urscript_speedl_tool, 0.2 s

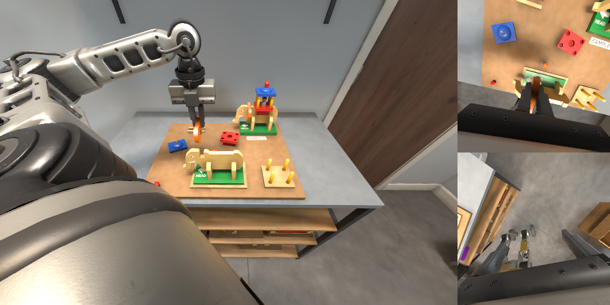R 433 159 -43, 0 100 0, 72 0 -69, 110. L -91 264 393, 0 100 1, 100 0 3, 11. Base. Head 44 45. Camera 1319, 0 71 71, 100 0 0

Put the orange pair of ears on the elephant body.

speedl(in_tool([0.000, 0.000, 0.000, 0.00, 0.00, 0.00]), a=5) # right
rq_move(0) # right
speedl(in_tool([-0.118, 0.026, 0.031, 0.01, 0.00, 0.14]), a=5) # left
rq_move(255) # left
set_base([0.000, 0.000, 0.00])
set_head([0.00, 0.00])
